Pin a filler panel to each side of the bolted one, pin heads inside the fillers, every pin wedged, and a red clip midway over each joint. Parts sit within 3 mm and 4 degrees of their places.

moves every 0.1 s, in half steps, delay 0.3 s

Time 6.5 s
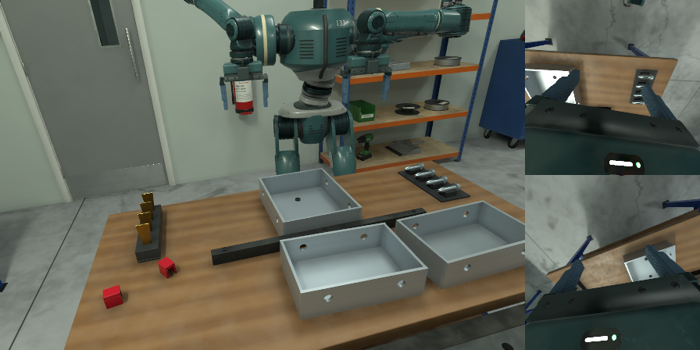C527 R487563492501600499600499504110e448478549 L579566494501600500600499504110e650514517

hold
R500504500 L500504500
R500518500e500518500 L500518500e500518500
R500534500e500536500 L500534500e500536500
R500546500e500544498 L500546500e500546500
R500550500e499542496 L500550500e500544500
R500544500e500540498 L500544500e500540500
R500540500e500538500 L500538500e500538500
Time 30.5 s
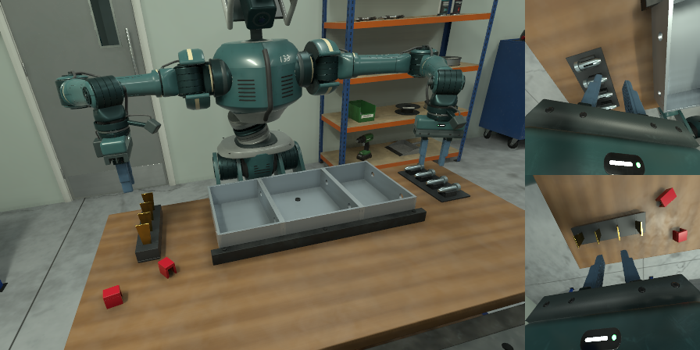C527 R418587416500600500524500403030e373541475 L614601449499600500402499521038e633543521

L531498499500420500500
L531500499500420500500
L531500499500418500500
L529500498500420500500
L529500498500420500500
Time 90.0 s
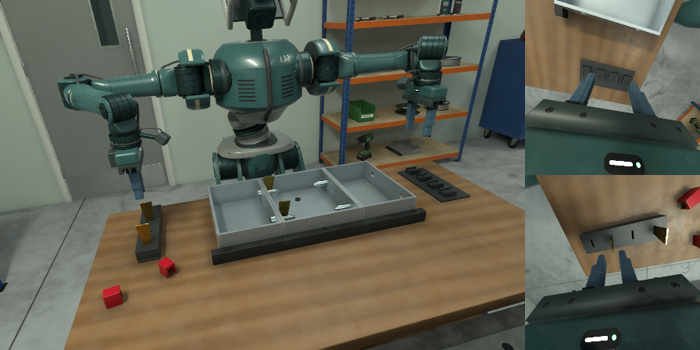C527 R420597424500600500523500403024e371543481 L607582462500600500478500597060e633542530

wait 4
R506512501502502500500
R512526503502504500489
R510536502
R506538501
R503532503
R502520500
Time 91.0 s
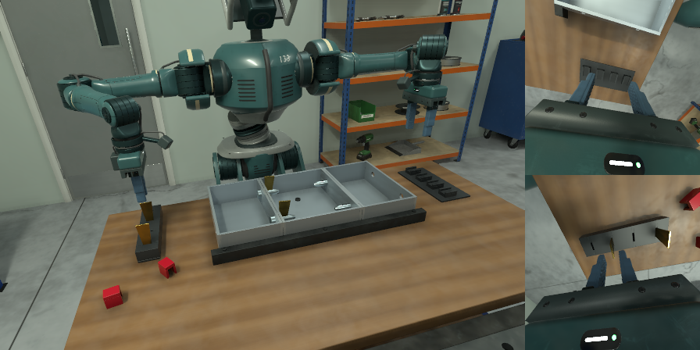C527 R422601425500600501521501402019e371544480 L607582462500600500478500597060e633542530

R500512500
R500508500500500500487
R500504500
R500502500
hold
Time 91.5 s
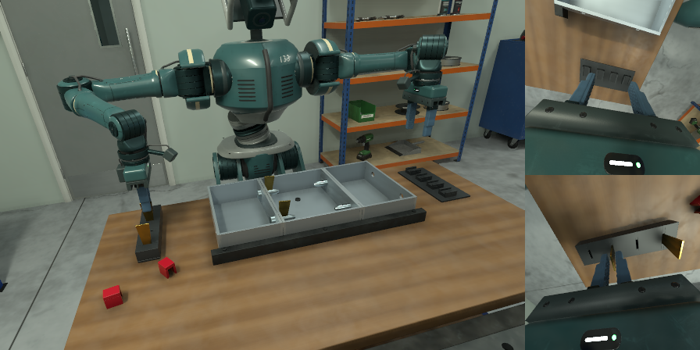C527 R422607425500600501521501402013e371544479 L607582462500600500478500597060e633542530

hold
hold
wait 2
R500488500
R500468500
R500438500
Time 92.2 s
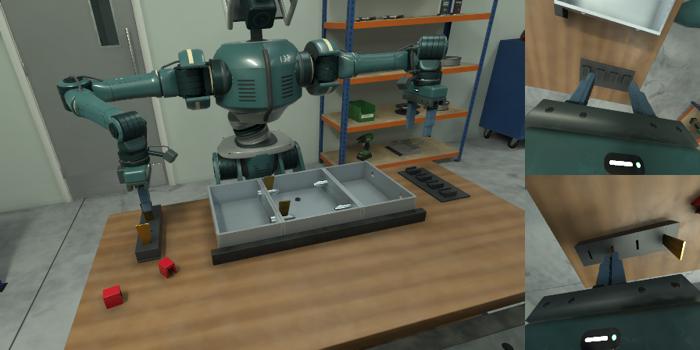C527 R422608425500600500521500402002e371544479 L607582462500600500478500597060e633542530

R504416501
R521410505
R546418512500500500500
R574448518500500498500
R593478525e527480444
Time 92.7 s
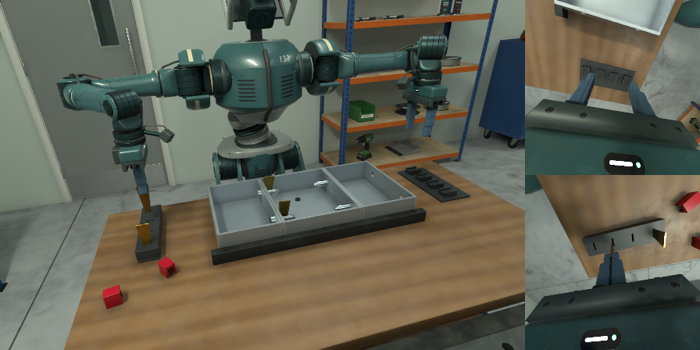C527 R423593425500600500521500402002e371543480 L607581462500600500478500597060e633542530

R603494527501500496500e534474438
R605500527
R605502527501500496500
R605502527
R603500527501498496500
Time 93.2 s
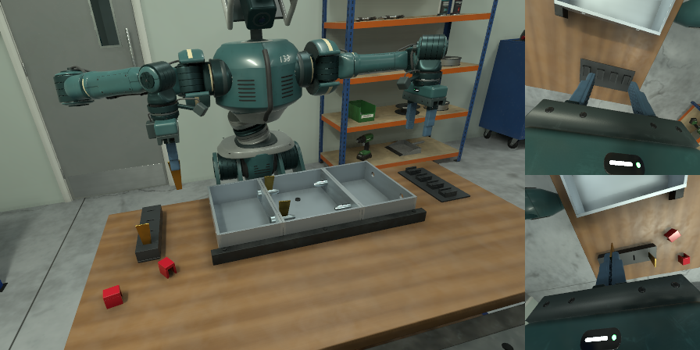C527 R446583431501600500521500402002e378538467 L607581462500600500478500597060e633542530

R602500529501498494500e574478434
R604500529
R605500527501500496500
R605500525501500496500
R603500527501500496500
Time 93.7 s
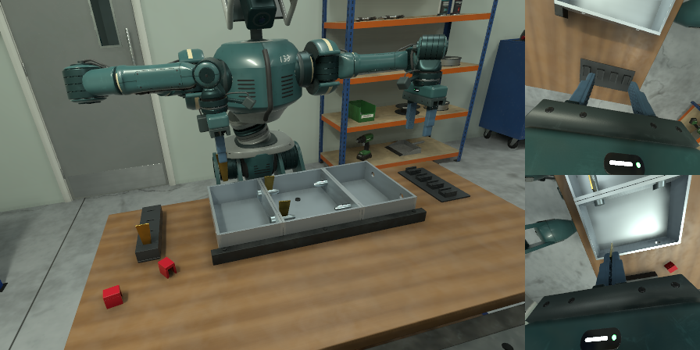C527 R477583440504600501522500402002e400531443 L607581462500600500478500597060e633542530

R603498527499500494500e600482467
R605498527
R603500527501500496500
R603500527
R601502526501498496500
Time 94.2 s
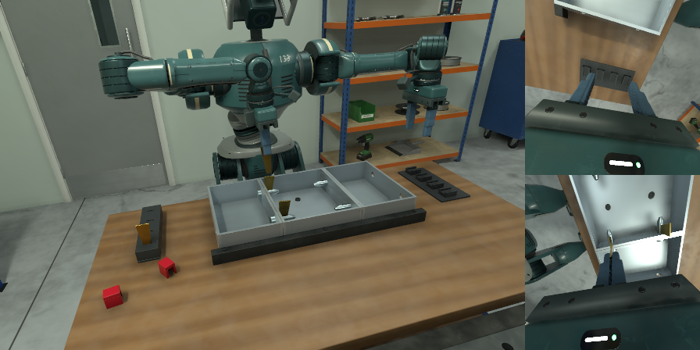C527 R506583448507600501522500402002e429527432 L607582462500600500478500597060e633542530

R597504525
R574514518499500496500
R549524511
R526526504
R510520500
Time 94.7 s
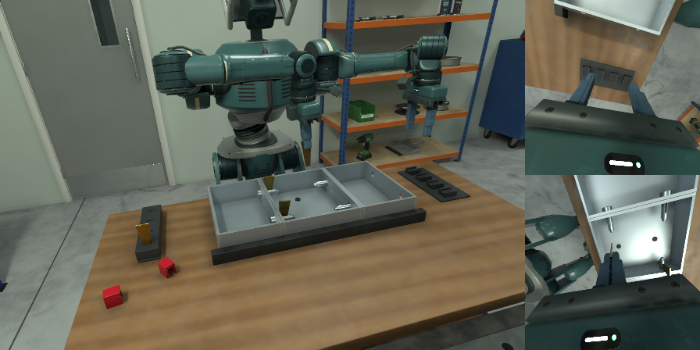C527 R532585456508600502522500403002e456528431 L608582462500600500478500597060e633542530

R502514500
R500508500
hold
hold
hold
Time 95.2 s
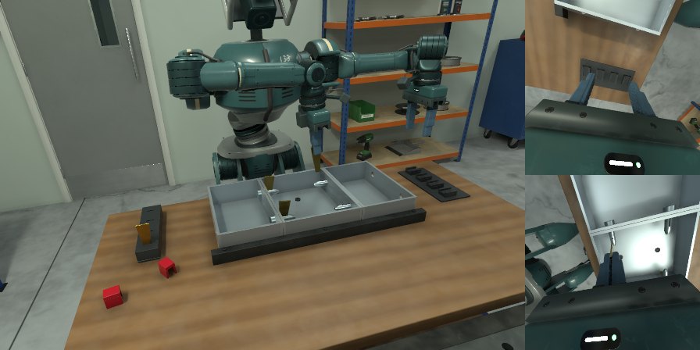C527 R536590456509600502522500402002e460530431 L607581462500600500478500597060e633542530

hold
R500500500
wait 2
R510506502
R517512506498500500500
R521520507496500499500
R517524506496500499500
R510522502
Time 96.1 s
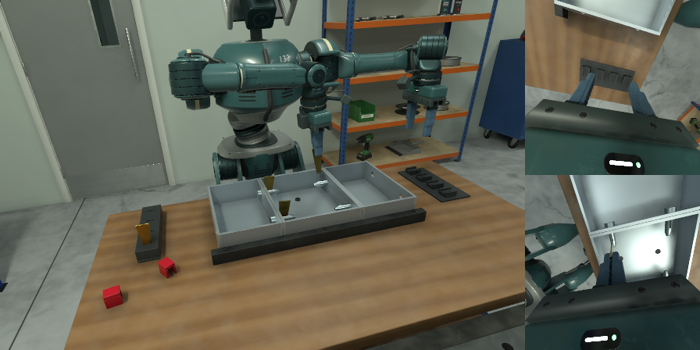C527 R538591457509600501522499402002e462531432 L607582462500600500478500597060e633542530

R504516501
R502510500
R500506500
hold
hold
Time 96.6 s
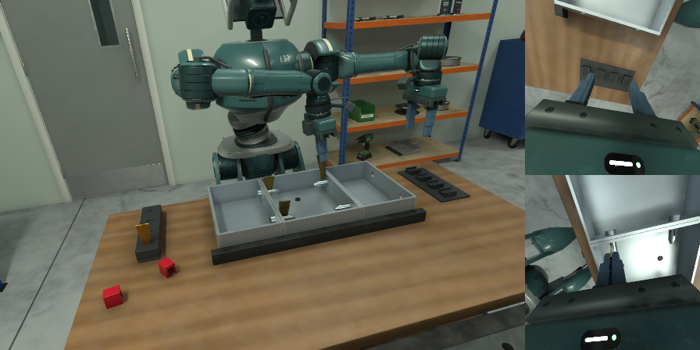C527 R540596458510600500522497403002e465533432 L607581462500600500478500597060e633542530

R500500500
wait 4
R500500500
R500502498
R500506498
R500506500
R500506500
R500506500
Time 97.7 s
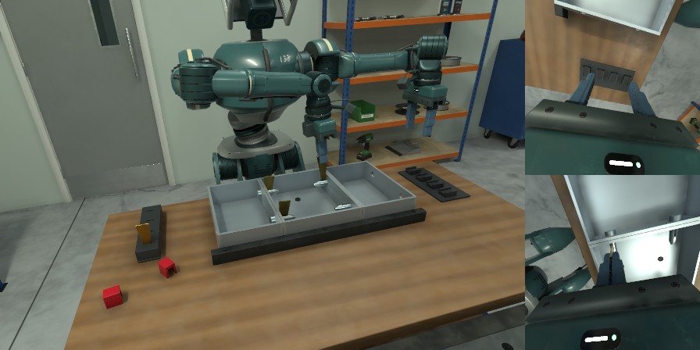C527 R540597457510600500522497403002e465534432 L607582462500600500478500597060e633542530

R500508500
R502510500
R502510500
R500510500
R500510500
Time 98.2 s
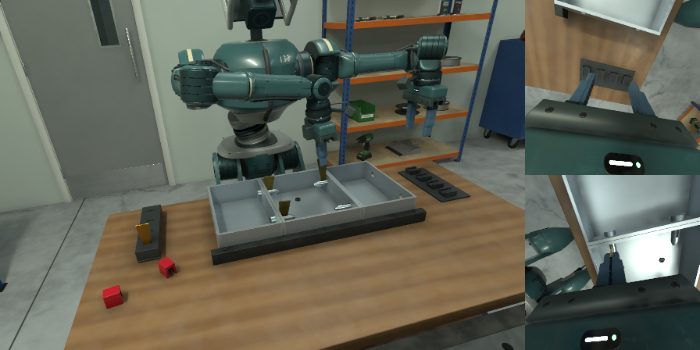C527 R540600457510600500522497403002e465535432 L607582462500600500478500597060e633542530

R502510500
R502508498502500500500
R500504498506500501500
R499500496510500502500
R501498496510500502500
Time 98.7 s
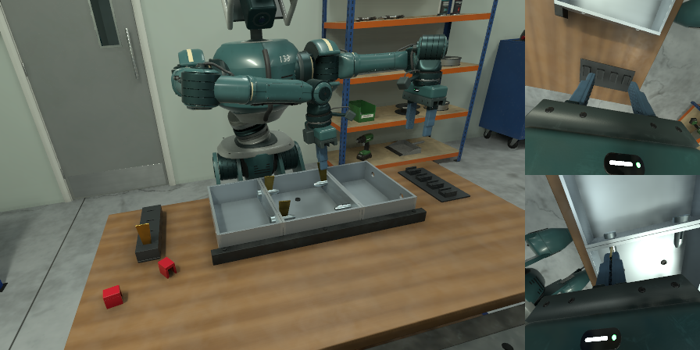C527 R541602457510600500522498403002e466537432 L607582462500600500478500597060e633542530

R501498496508500502500
hold
R500500502498500500500
R499500504490500498500
R499502504490500498500
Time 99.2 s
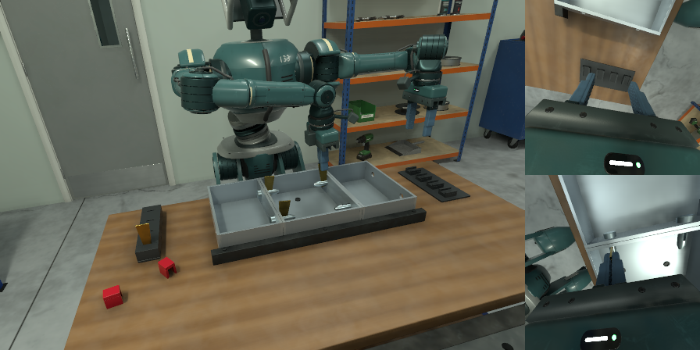C527 R541602456508599507522505403002e465538432 L607582462500600500478500597060e633542530

R500506502
R502510502e504498501
R502510500
R502508500
R500510500
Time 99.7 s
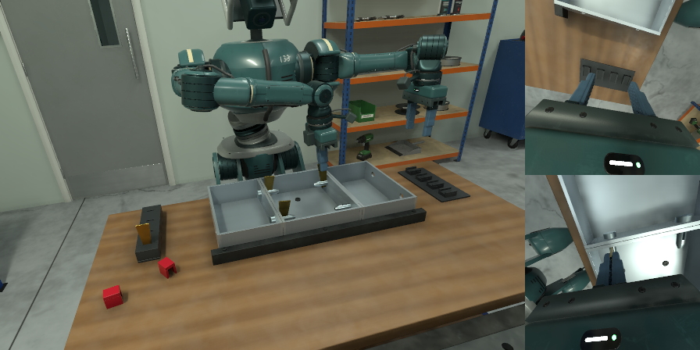C527 R541603457509600502522500402002e465537432 L607581462500600500478500597060e633542530

R500510500
R502510500
R502508500498500500522
R502506500
R500502502500500500500
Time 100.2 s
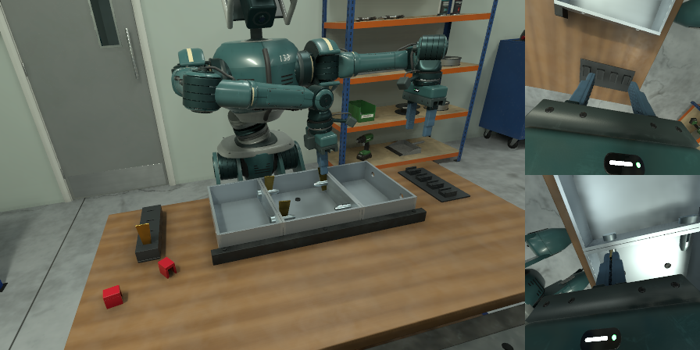C527 R541606457509600502522500402002e466538432 L607582462500600500478500597060e633541531

hold
R500500500
hold
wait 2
R500486500
R498468500
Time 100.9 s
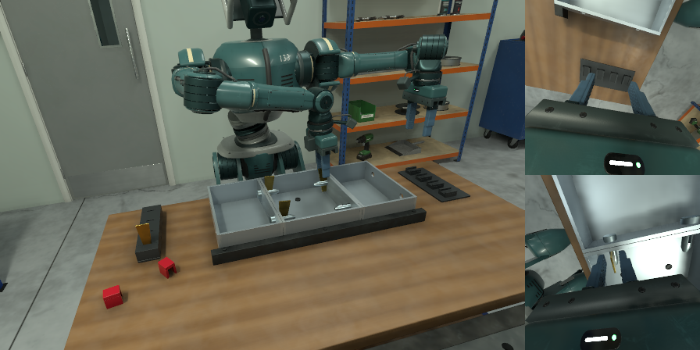C527 R541607457509600502522500402024e467539432 L607582462500600500478500597060e633541531

R489442495500500502500
R474428488
R445448471
R417480459500500502500
R404496452
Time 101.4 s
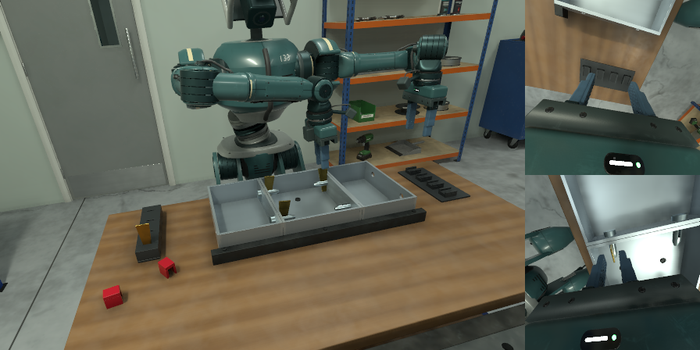C527 R539596456509600501522499402024e463533432 L607582462500600500478500597060e633541531

R404500454499500504500
R404502454
R404502454
R404502454501500504500
R404500452e408500527
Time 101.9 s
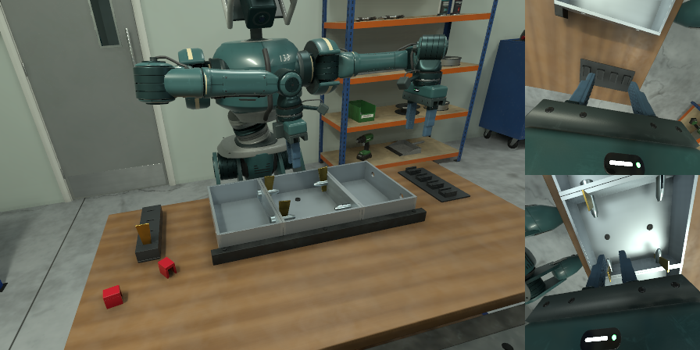C527 R516593445507600501522499402024e442531429 L607582462500600500478500597060e633541531

R406500453499500504500e413500532
R406500455e416504537
R404500454499500504500
R402500454
R404500452
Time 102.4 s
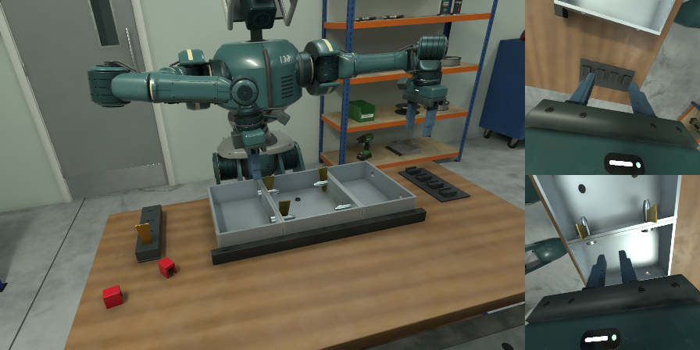C527 R487593430505600501522499402024e410533437 L607581462500600500478500597060e633542530

R404500452499500504500
R404500452
R404502454501500504500
R404502454e463502539
R404500452499500504500
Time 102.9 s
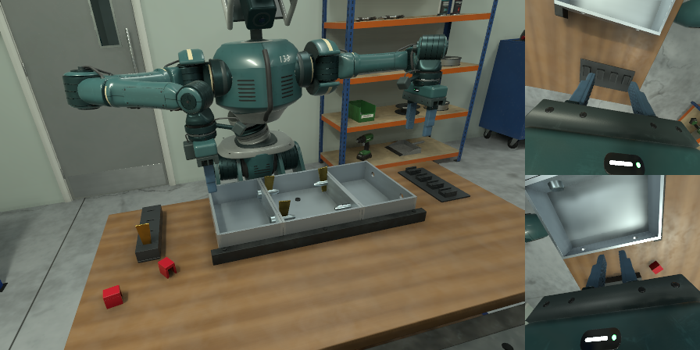C527 R460593417503600500522500402024e391536450 L607582462500600500478500597060e633542530

R406498453
R409502455499500504500
R426508465
R448514474
R469516485
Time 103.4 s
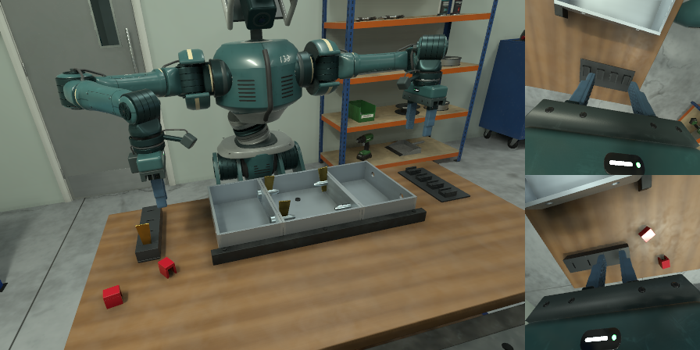C527 R437593405501600501522500403024e384538458 L607582462500600500478500597060e633542530

R485516493
R495514497
R498508500
R500504500
hold
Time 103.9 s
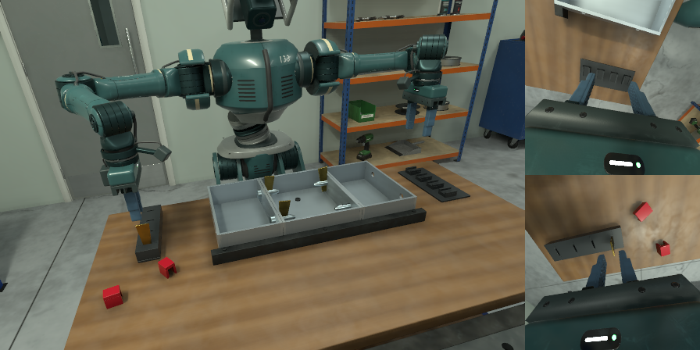C527 R426597400500600500522500403024e382539461 L607581462500600500478500597060e633542530

hold
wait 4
R504512501
R508524502500502500489
R508534502
R504536501
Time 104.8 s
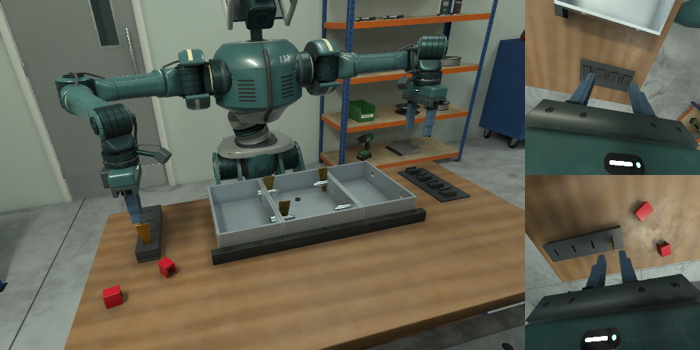C527 R426598400500600500522500403024e382540460 L607581462500600500478500597060e633542530

R502530502
R500520500
R500512500
R500508500500500502487
hold
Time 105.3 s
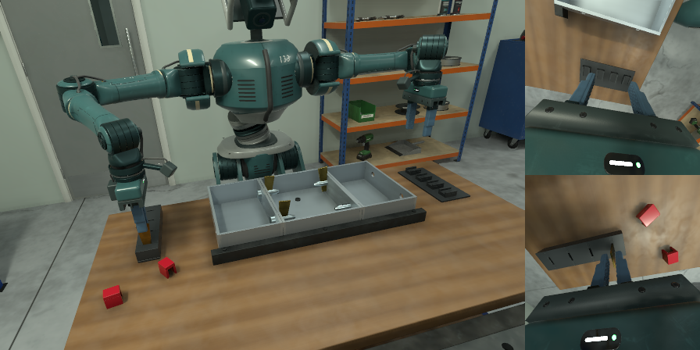C527 R427606400500600500521500402013e382542460 L607582462500600500478500597060e633542530

R500502500
R500502500
hold
hold
hold
